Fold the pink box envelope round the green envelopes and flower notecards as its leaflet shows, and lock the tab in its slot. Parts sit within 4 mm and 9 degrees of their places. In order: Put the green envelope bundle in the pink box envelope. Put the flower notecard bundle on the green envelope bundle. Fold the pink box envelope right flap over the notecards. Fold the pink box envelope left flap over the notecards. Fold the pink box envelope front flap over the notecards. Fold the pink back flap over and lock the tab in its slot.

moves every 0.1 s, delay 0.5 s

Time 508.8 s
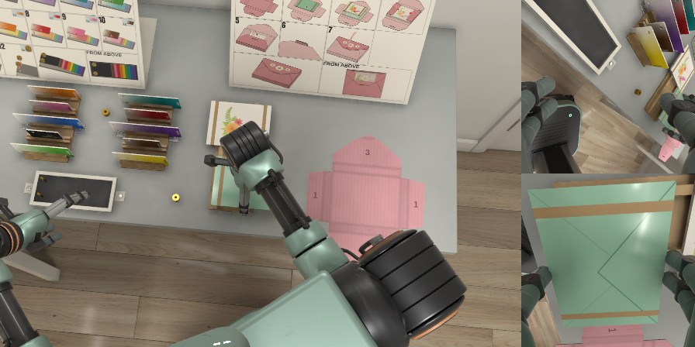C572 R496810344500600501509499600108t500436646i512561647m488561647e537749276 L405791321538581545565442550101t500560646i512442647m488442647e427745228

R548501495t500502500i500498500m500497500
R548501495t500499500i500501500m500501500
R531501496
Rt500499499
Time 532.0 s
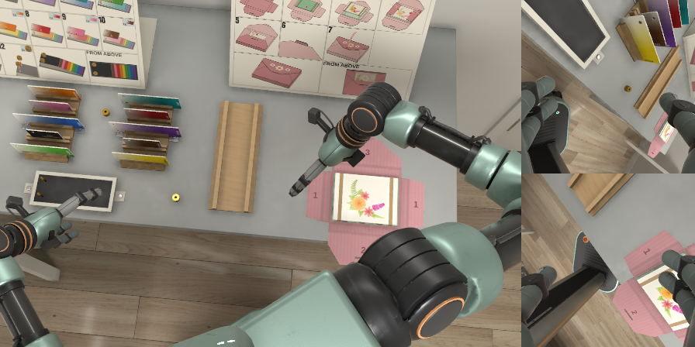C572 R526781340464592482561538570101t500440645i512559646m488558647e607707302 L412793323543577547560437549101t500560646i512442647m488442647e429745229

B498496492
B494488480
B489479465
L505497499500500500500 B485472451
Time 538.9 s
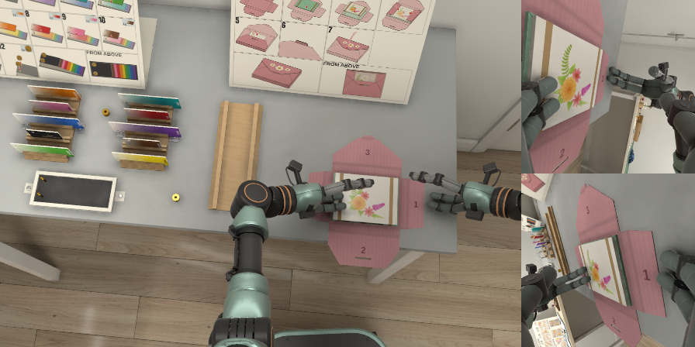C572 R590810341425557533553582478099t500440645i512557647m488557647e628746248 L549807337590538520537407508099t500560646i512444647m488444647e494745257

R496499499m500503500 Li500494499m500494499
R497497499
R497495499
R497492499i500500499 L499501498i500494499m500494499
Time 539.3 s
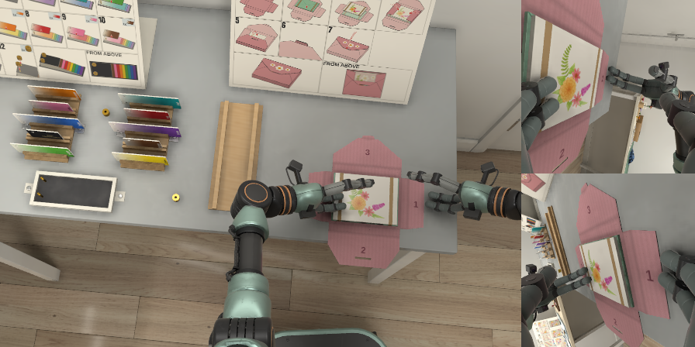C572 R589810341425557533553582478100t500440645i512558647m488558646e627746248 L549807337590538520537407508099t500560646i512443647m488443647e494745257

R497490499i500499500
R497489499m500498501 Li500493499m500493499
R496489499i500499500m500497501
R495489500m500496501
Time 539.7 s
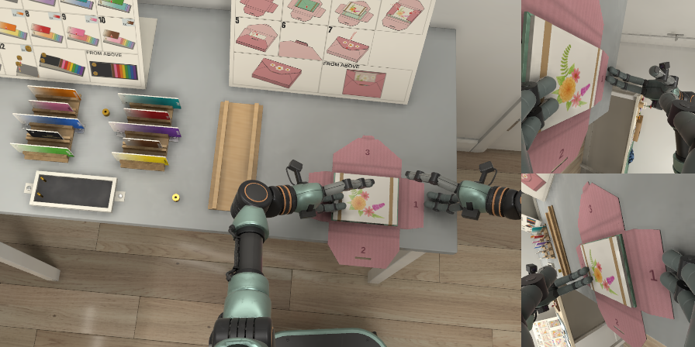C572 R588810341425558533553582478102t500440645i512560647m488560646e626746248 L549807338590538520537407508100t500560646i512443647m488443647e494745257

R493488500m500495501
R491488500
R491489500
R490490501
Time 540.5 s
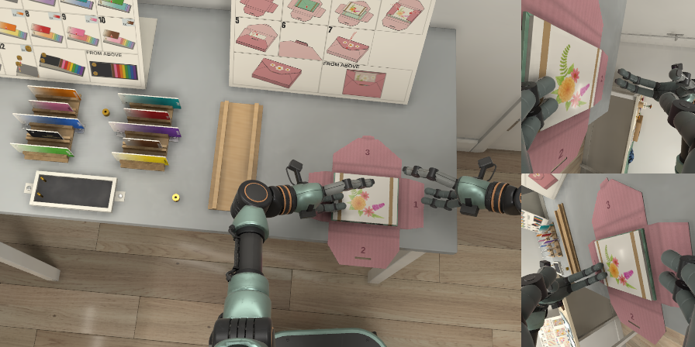C572 R584801341425557533553582478101t500440645i512558646m488559647e626746245 L549806337590538520537407508101t500560645i512442647m488442647e494745256

hold
R501499500
R506500499
R511502499
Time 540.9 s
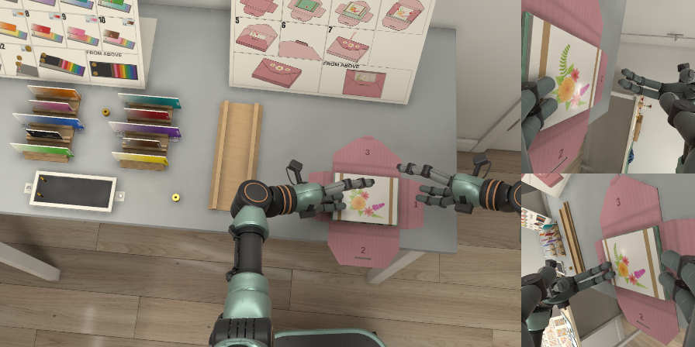C572 R581799341425557533553582478101t500440645i512558646m488558647e624747245 L549806337590538520537407508101t500560645i512442647m488442647e494745256

R518508498
R520513498 Li500493498
R516517498 Lm500493498
R510519498
R503516499
R499513499
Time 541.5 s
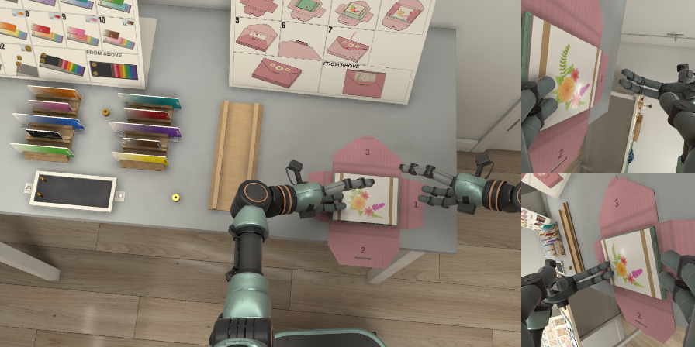C572 R583799341425557533553582478101t500440645i512558646m488558647e626747245 L549806337590538520537407508101t500560645i512442647m488442647e494745256

R498508500
R499505500
hold
Rm500502499
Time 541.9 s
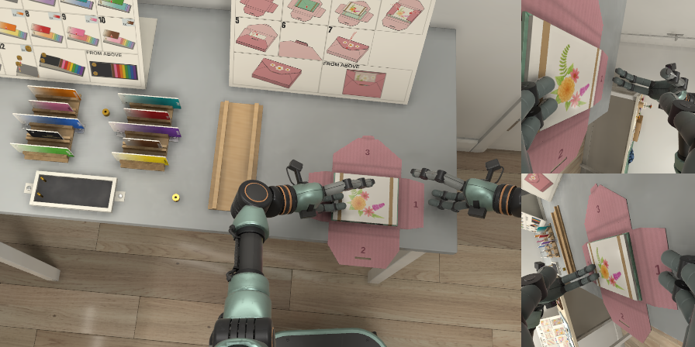C572 R590806341425557533553582478101t500440645i512558646m488558647e629746247 L549806338590538520537407508101t500560645i512442646m488442647e494745256

R499500499i500502500
Rm500503499
Lm500493499
R498500499m500503499 Li500493499
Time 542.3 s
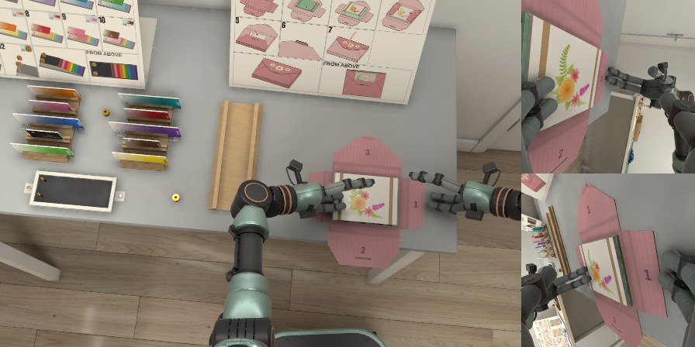C572 R590810341425557533553582478100t500440645i512558646m488557647e628746248 L549806337590538520537407508101t500560645i512442646m488442646e494745256

R496500499i500503500m500504500
R495500500
R495501500
R496501500
R496501499 Li500494499
hold
Rm500504499 Lm500494499
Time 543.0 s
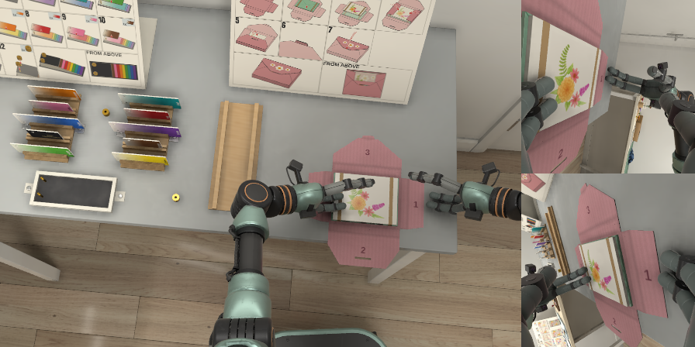C572 R589810341425557533553582478100t500440645i512558647m488558646e627746248 L549806337590538520537407508101t500560645i512441647m488441647e494745256

hold
hold
R497500499i500503499
R497498499
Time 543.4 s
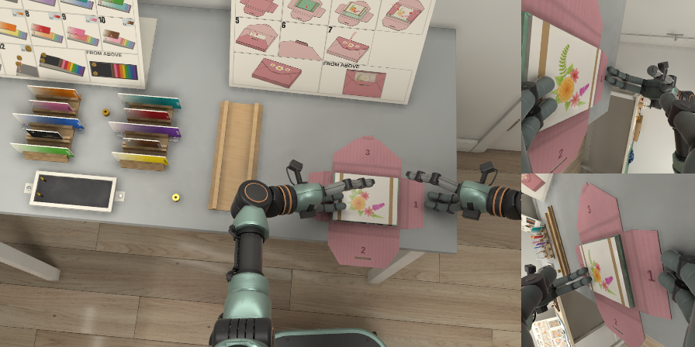C572 R588810341425558533553582478100t500440645i512558647m488558647e626746248 L549806337590538520537407508101t500560645i512441647m488441647e494745257

R497497499
R497495499i500501500
R498493499i500498500
R498491499m500499501
R498489499m500498501
R497489500m500497501
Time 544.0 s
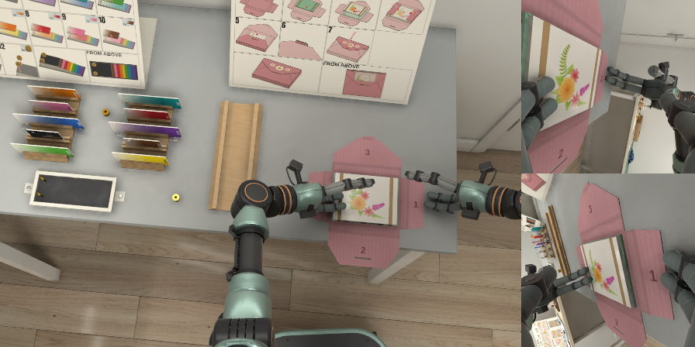C572 R587810341425558533553582478102t500440645i512560646m488560646e626746248 L549806338590538520537407508101t500560645i512442647m488442647e494745256

R495489500m500497500
R493488500 Lm500493498
R492488500
R491489500
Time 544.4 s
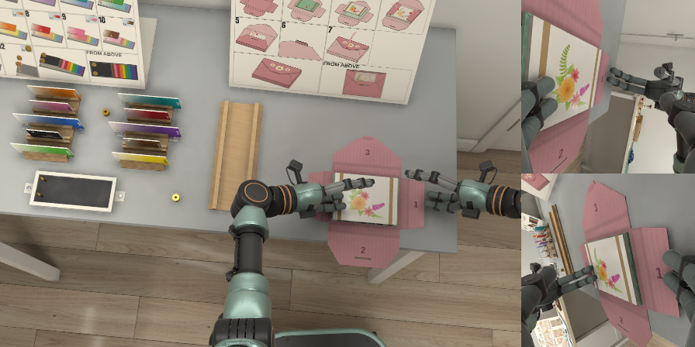C572 R587807341425557533553582478103t500440645i512559646m488562646e627746247 L549806338590538520537407508101t500560645i512442647m488442647e494745256

R489491500
R489492500
R493494500
hold
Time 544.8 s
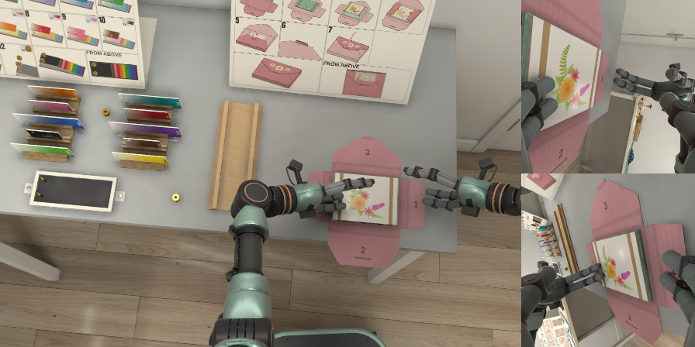C572 R585802341425557533553582478101t500440645i512559646m488559646e627746246 L549806338590538520537407508101t500560645i512442647m488442647e494745256

Lm500493499
Li500493498
hold
hold
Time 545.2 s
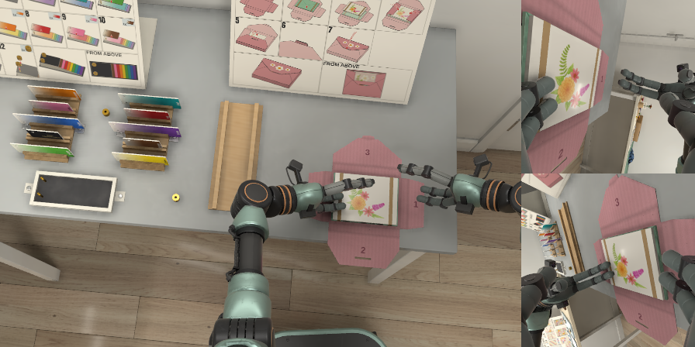C572 R581799341425557533553582478101t500440645i512559646m488558646e624747245 L549806338590538520537407508101t500560645i512442647m488442646e494745256

R499500500
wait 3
R504501499 Li500494499
R510503499
R517508498
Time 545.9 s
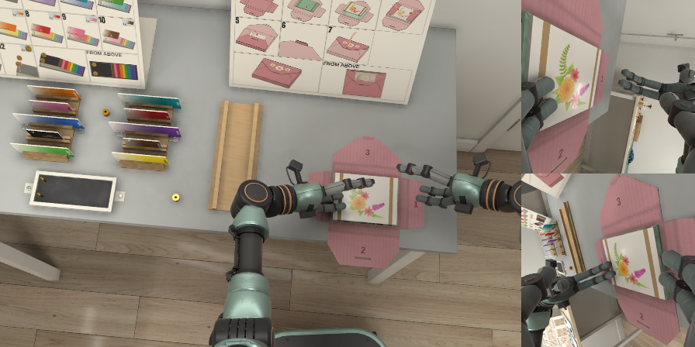C572 R581799341425557533553582478101t500440645i512559646m488558646e624747245 L549806338590538520537407508101t500560645i512441646m488441647e494745256

R520513498
R516517498
R509518499
R503516499
R500513499
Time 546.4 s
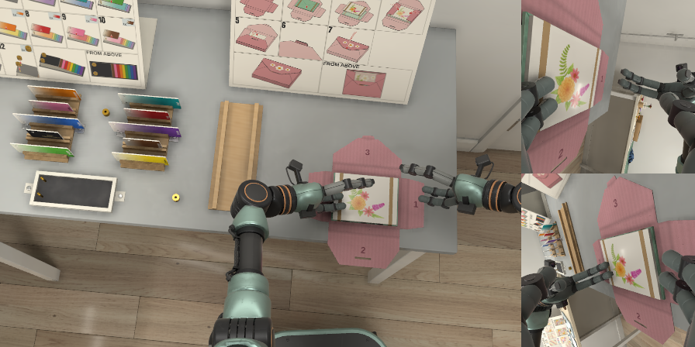C572 R583800341425557533553582478101t500440645i512559646m488558646e625747245 L549806338590538520537407508101t500560645i512441646m488442647e494745256

R499508499
R499504500
hold
hold
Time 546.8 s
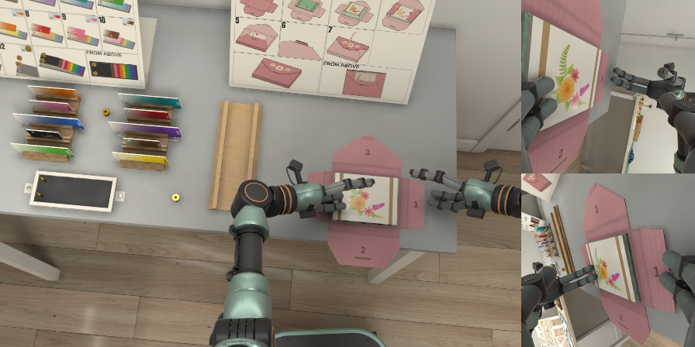C572 R589807341425557533553582478101t500440645i512559646m488558646e628746247 L549806338590538520537407508101t500560645i512441646m488441647e494745256

Ri500501501 Lm500494499
Rm500502500
hold
R498501499i500502500m500503500 Li500494500
R496501500i500503500
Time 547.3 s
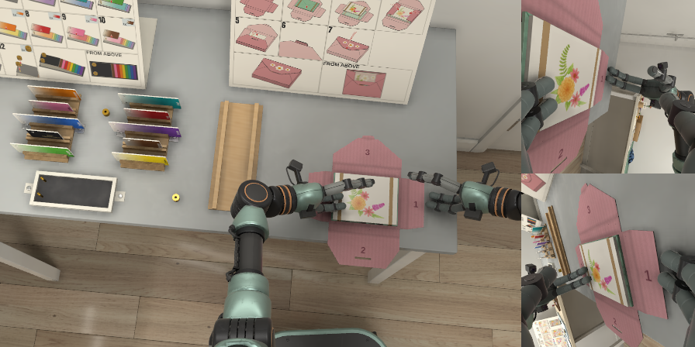C572 R589810341425557533553582478100t500440645i512557646m488557646e627746249 L549806337590538520537407508101t500560645i512441646m488441647e494745256

R495501500
Li500494499
R496500499m500504500
R496500499i500504499
R496499499 Li500494498
R497498499
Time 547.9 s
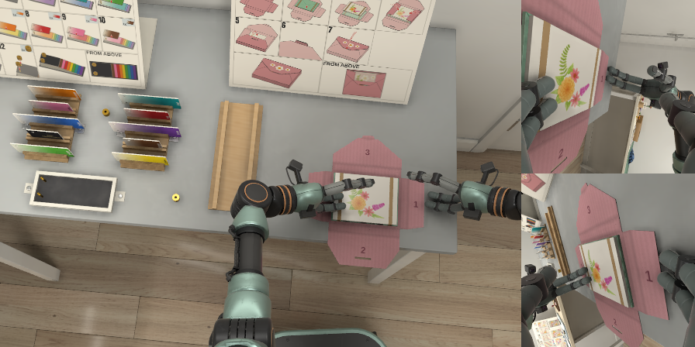C572 R588810341425557533553582478100t500440645i512557647m488557647e627746249 L549806337590538520537407508101t500560645i512441647m488441647e494745256

R497498499
R497498498i500499500
R498498498
Ri500498500m500499500
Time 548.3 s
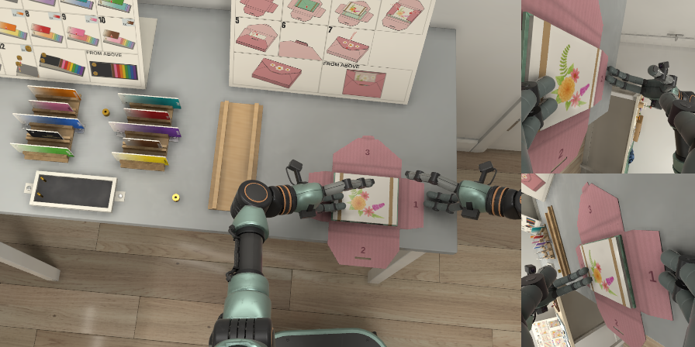C572 R588810341425558533553582478101t500440645i512558647m488558647e626746249 L549806337590538520537407508101t500560645i512442647m488441647e494745256

hold
Rm500498500
Rm500497500
R498497498
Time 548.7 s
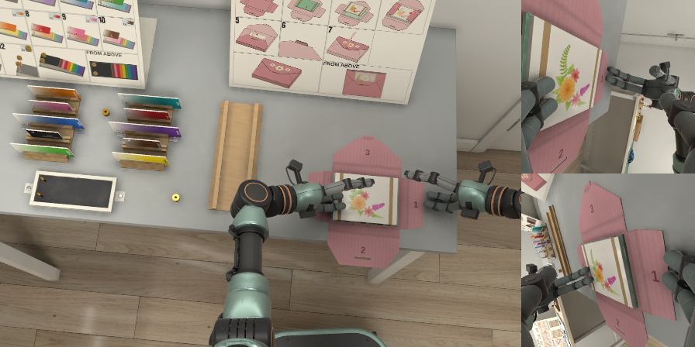C572 R587809341425558533553582478103t500440645i512560646m488561647e626746248 L549806338590538520537407508101t500560645i512442647m488442647e494745256

R497495497499501500500m500496500
R497493497m500496501
R498493498m500495501
R497492499500501501500
R497491500m500495501
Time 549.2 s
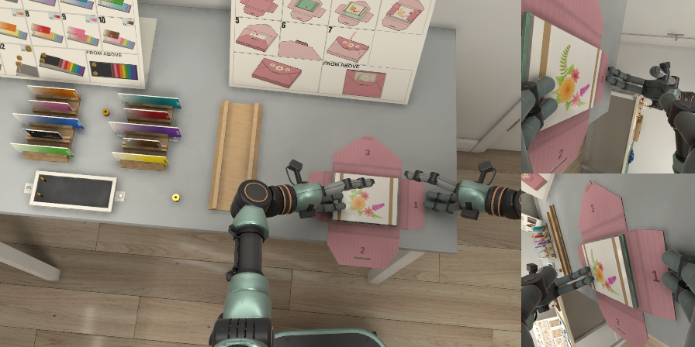C572 R587809341425557533553582478102t500440645i512559646m488561646e626746248 L549806338590538520537407508101t500560645i512442647m488442647e494745256

R497493500
Rm500495501 L500502498500500499500
hold
Rm500495501
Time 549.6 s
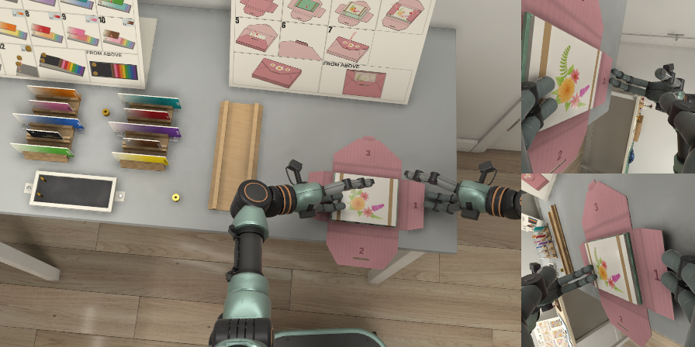C572 R587807340425558533553582477102t500440645i512559646m488560646e626746246 L549806337590538520537408508101t500560645i512441647m488442647e494746256

hold
R497496500
R494491500
R491488500
